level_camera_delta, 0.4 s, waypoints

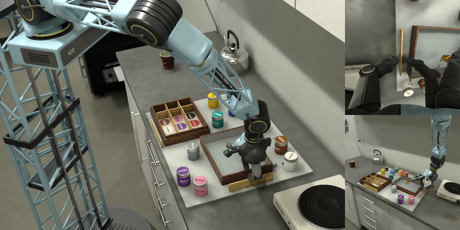R 163 1107 1209, -5 98 20, -25 -21 94, 21, tips 0 -23 176, 30 123 159, 0 21 178, -30 125 157. Base. Camera 1204, -6 57 82, 100 10 0

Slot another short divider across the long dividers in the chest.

R499549501500500500501t500500500i500503497m500500500r500500500 B500500500
